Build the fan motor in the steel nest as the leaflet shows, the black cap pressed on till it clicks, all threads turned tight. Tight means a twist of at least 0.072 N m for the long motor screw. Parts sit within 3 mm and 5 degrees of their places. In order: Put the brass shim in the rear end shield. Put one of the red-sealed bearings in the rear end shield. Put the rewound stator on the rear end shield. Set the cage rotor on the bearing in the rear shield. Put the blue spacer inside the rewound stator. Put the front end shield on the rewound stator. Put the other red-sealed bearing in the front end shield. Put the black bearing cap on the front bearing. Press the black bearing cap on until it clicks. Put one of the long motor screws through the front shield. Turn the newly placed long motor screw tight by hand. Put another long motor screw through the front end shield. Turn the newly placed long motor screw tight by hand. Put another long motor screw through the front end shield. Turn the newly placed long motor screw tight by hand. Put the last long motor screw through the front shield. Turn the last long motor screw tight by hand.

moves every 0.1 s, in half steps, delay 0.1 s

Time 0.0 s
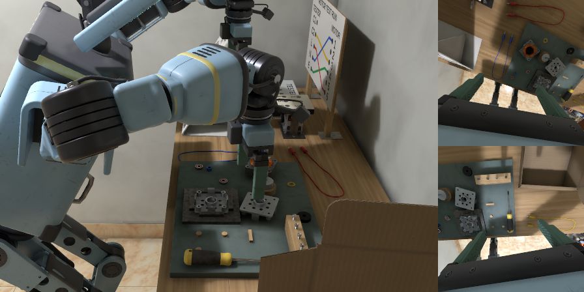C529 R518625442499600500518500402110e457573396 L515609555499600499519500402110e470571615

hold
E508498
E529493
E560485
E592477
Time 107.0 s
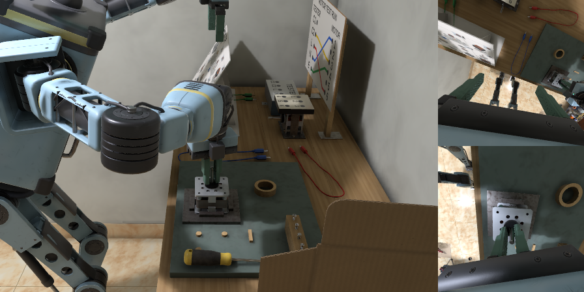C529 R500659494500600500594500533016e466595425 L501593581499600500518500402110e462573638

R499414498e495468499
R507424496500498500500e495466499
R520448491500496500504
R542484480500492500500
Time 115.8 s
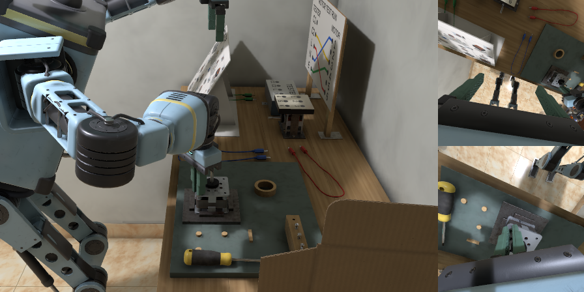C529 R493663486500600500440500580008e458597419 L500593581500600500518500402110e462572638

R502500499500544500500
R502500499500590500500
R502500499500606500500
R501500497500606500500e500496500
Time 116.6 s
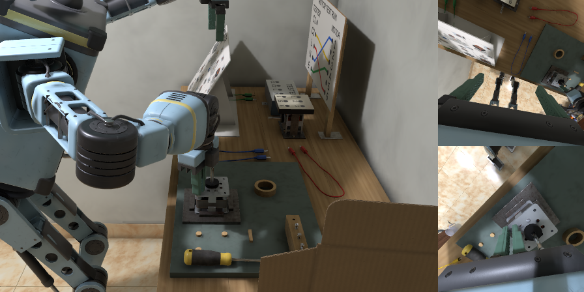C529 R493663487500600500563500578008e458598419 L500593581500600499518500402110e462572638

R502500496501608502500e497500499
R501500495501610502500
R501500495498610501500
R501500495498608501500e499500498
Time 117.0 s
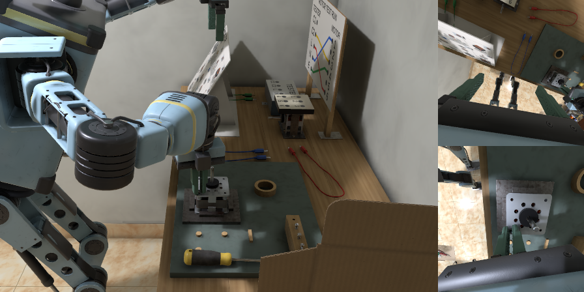C529 R493663487500600501600500498008e457599419 L500593581500600500518500402110e462572638

R500500496498608501500
R499500494499606503500
R499500494499608503500e499498498
R499500494499608503500
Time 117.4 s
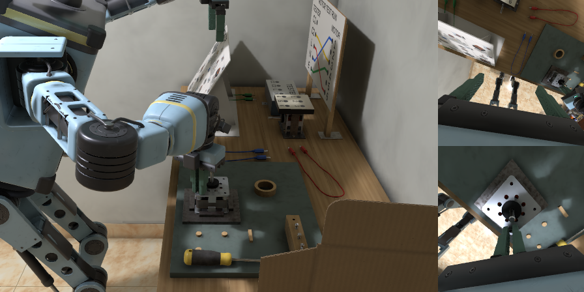C529 R493663487500600501575500434008e457598419 L501593581500600500518500402110e462572638

R499500494498606501500
R497500495500608500500
R498500497501606502500e500494500
R498500497499606503500
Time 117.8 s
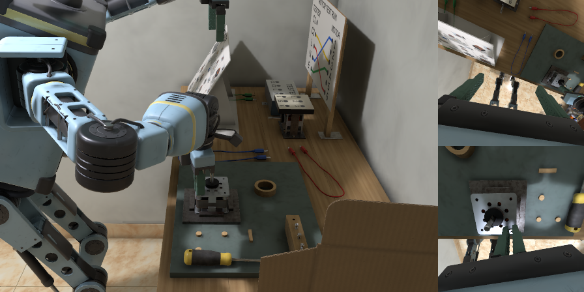C529 R493663487501600501504501400008e457598419 L501593581500600500518500402110e462572638

R498500497499606503500
R498500497501608502500
R498500497501610502500
R498500497501608502500
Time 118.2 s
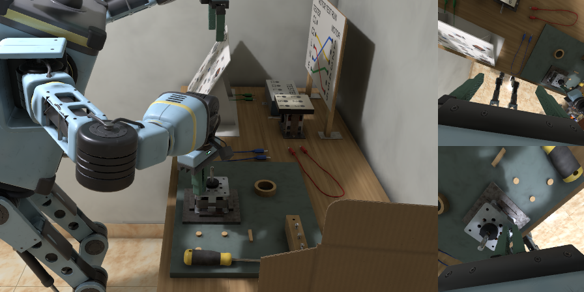C529 R493663486500600500431500427008e457599419 L501593581500600500518500402110e462572638

R499500498501608502500e501494502
R499500498500600500500
R499500498500568500500
R499500498500532500500
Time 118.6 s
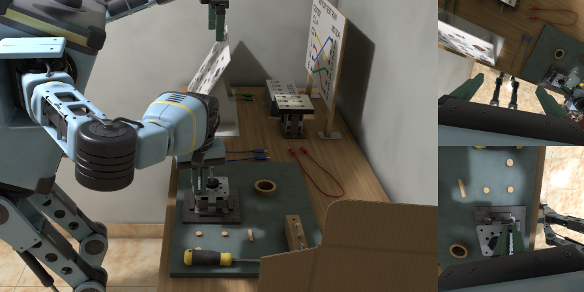C529 R493663486500600500401500489008e457599419 L501593581500600500518500402110e462572638

R499500498500518500500
R499500498500514500500
R500500500498512501500
R500500500498512501500
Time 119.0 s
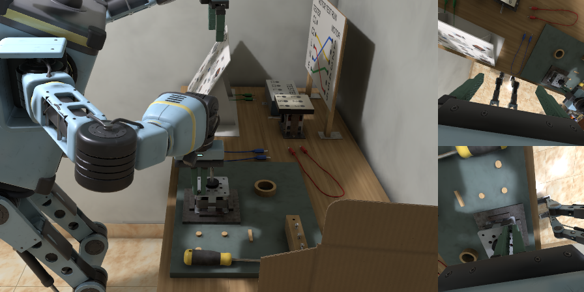C529 R493663486500600500400500499008e457599419 L501593581500600500518500402110e462572638

R500500500500514500500
R499500498500514500500
R499500498500512500500
R500500500501512502500
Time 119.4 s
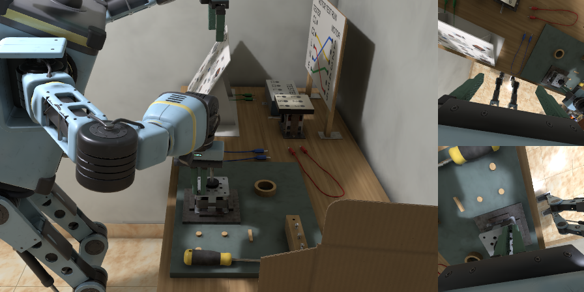C529 R493663486500600500400500509008e457599419 L501593581500600500518500402110e462572638

R500500500501512502500
R500500500500514500500
R500500500500514500500
R501500502500512500500e498518501
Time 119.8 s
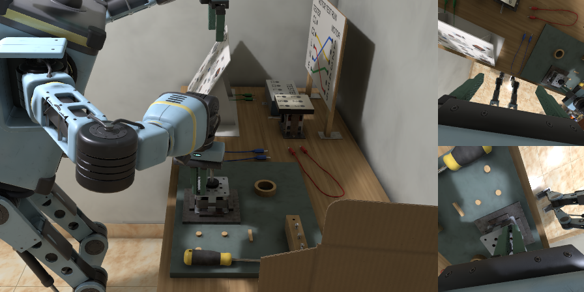C529 R493663486500600500402500520008e457599419 L501593581500600500518500402110e462572638

R501500502500512500500e496544500
R500500500500498500510e492548498
R501500497500452500508e494528497
R502500499501410497500
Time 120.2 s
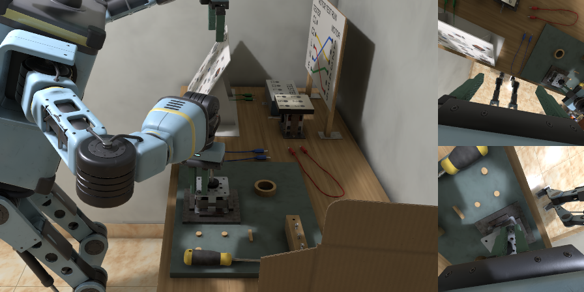C529 R493663486500600500400500508018e456607419 L501593581500600500518500402110e462572638

R500500500499394498500
R500498500499390498500
R500500500500388500500 L500500500
R500500500500390500500
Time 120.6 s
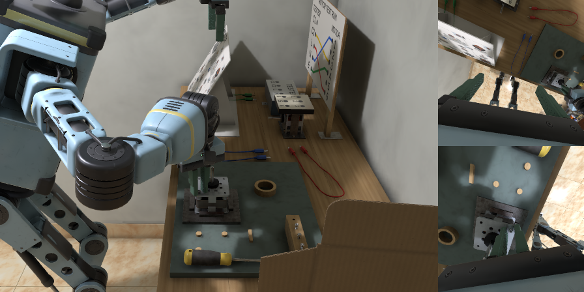C529 R493663486500600500426500432016e456608418 L500593581500600500518500402110e462572638

R500500500500390500500
R500500500499388498500e501494502
R500500500499390498500
R500500500499390498500
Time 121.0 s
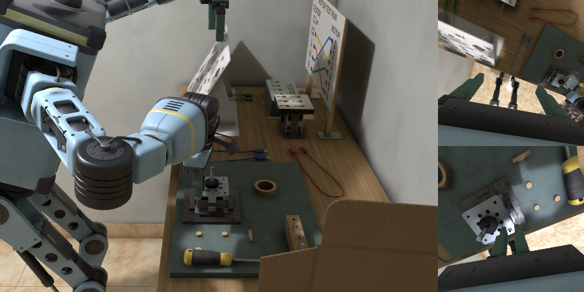C529 R493663486501600500501500400016e456607418 L500593581500600500518500402110e462572638

R500502500498390501500
R500500500497390499500e503494501
R500500500499390498500
R500500500500390500500
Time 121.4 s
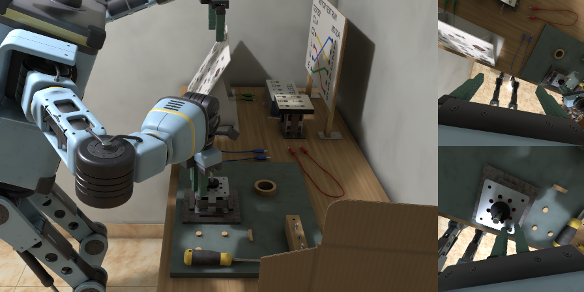C529 R493663486500600500575500434016e456606418 L501593581500600500518500402110e462572638

R498500501500388500500
R500500500499388498500
R500500500499390498500
R500500500499392498500e502492499
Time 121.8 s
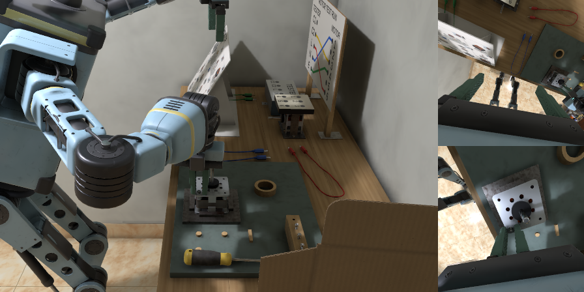C529 R493663486500600500598500522016e456607418 L501593581500600500518500402110e462572638

R500500500500390500500
R500498500500390500500
R500498500499390498500
R500502500499390498500
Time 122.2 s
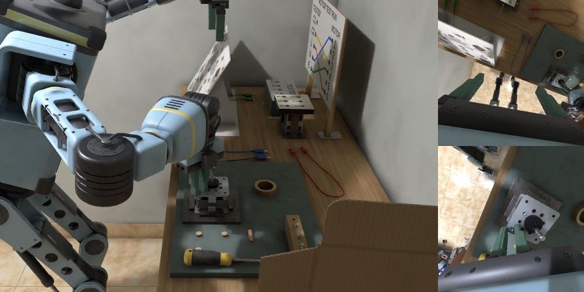C529 R493663486500600500549500587016e456606418 L501593581500600500518500402110e462572638

R500502500499390498500
R500500500499390498500e501492502
R500498500500390500500
R500500500500390500500
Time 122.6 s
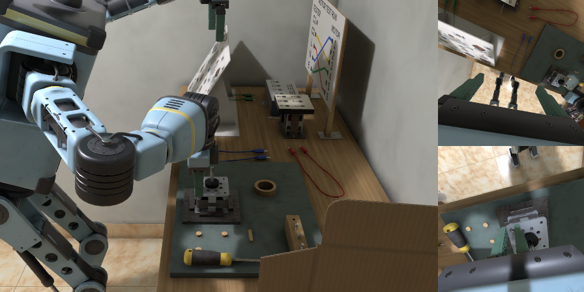C529 R493663486500600500479500598016e456605418 L500593581500600500518500402110e461572638

R500502500499390498500
R500500500499404498500
R500500500500444500500
R500500500500482500500
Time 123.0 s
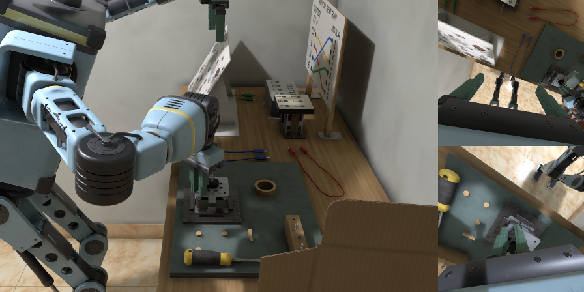C529 R493663486500600500423500564016e456605419 L501593581500600500518500402110e462572638

hold
R500500500500500500484
hold
hold
